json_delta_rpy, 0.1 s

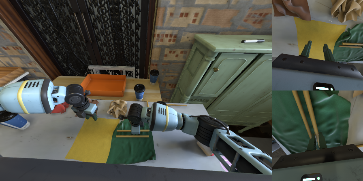R 392 19 35, 0 0 -100, 100 5 0, 11. L 414 284 130, 0 0 -100, -13 -99 0, 40. Base. Head 3 45. Camera 161 4 629, 71 4 -71, 5 -100 0

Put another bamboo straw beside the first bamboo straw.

{"right": {"position": {"x": 0.0, "y": 0.2, "z": -1.1}, "grip": 0.07}}
